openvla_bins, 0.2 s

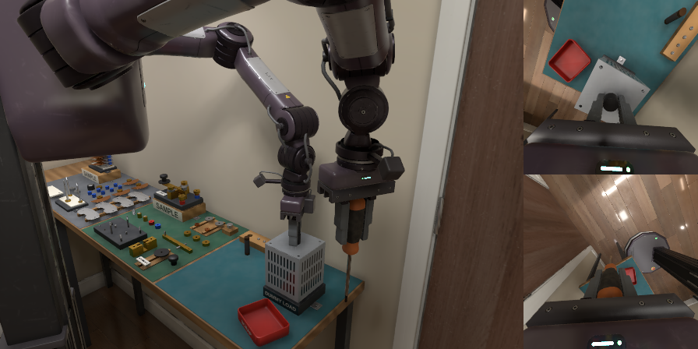R 148 96 623, 1 93 36, -94 13 -31, 29. L 81 154 933, 1 93 36, 30 -34 89, 25. Base. Camera 647, -1 -93 -36

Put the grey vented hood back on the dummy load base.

128 128 128 128 128 128 1 128 129 129 128 128 128 0 128 128 128
